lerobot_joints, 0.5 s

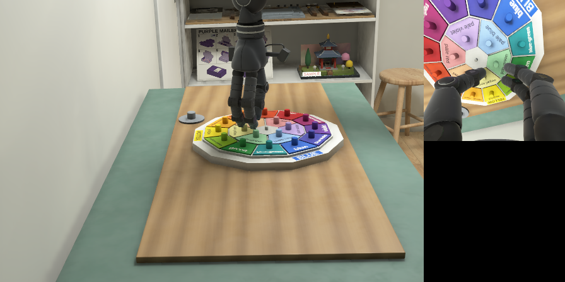R joints 120 23 -112 112 -71 21 88, 686 -32 89, 0 0 -100, 3 100 0, 34, tips 0 -29 177, 15 29 178, -15 26 177. Torso joints 523. Base. Camera 264 1133 510, 38 -85 -36, -92 -39 -4
{"j1.pos": 119.6, "j2.pos": 23.4, "j3.pos": -111.9, "j4.pos": 111.7, "j5.pos": -71.1, "j6.pos": 21.1, "j7.pos": 88.5, "grip.pos": 22, "thumb_x.pos": 0.0, "thumb_y.pos": -28.9, "thumb_z.pos": 176.6, "index_x.pos": 15.2, "index_y.pos": 28.5, "index_z.pos": 177.9, "middle_x.pos": -15.2, "middle_y.pos": 26.3, "middle_z.pos": 177.4, "t1.pos": 522.6, "forward.pos": 0.0, "left.pos": 0.0, "turn_left.pos": 0.0}

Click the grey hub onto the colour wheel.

{"j1.pos": 119.9, "j2.pos": 24.3, "j3.pos": -118.2, "j4.pos": 98.3, "j5.pos": -71.3, "j6.pos": 24.1, "j7.pos": 68.9, "grip.pos": 24, "thumb_x.pos": 0.0, "thumb_y.pos": -30.1, "thumb_z.pos": 176.6, "index_x.pos": 15.2, "index_y.pos": 29.0, "index_z.pos": 177.8, "middle_x.pos": -15.2, "middle_y.pos": 27.8, "middle_z.pos": 177.3, "t1.pos": 523.4, "forward.pos": 0.0, "left.pos": 0.0, "turn_left.pos": 0.0}
